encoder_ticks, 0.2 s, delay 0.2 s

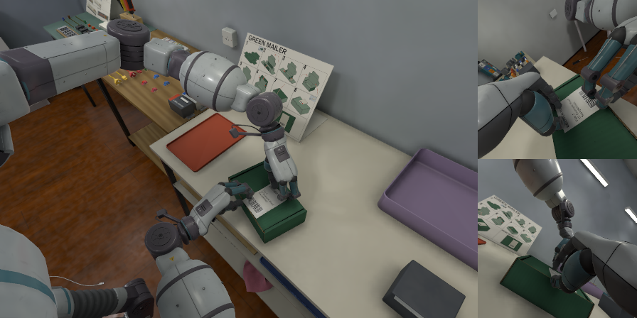R joints 47 35 -86 126 -59 -88 88, 513 2 94, 77 0 -64, 64 -1 77, 19, tips 21 39 153, 30 79 154, 5 79 154. L joints 97 34 -97 98 100 -47 -44, 625 -42 90, 1 0 -100, 14 99 0, 23, tips 23 -38 152, 30 -79 154, 6 -83 154. Torso joints 487. Base. Camera 295 -381 778, 33 57 -75, 81 -58 -7
2586,2450,1068,3485,1373,1045,3050,19,21,39,153,30,79,154,5,79,154,3155,2433,940,3163,3189,1518,1552,23,23,-38,152,30,-79,154,6,-83,154,487,0,0,2048

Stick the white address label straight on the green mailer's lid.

2584,2448,1072,3466,1374,1056,3063,22,21,37,153,30,79,155,5,79,154,3152,2433,939,3160,3187,1521,1549,29,21,-34,153,30,-82,154,6,-83,154,487,0,0,2048
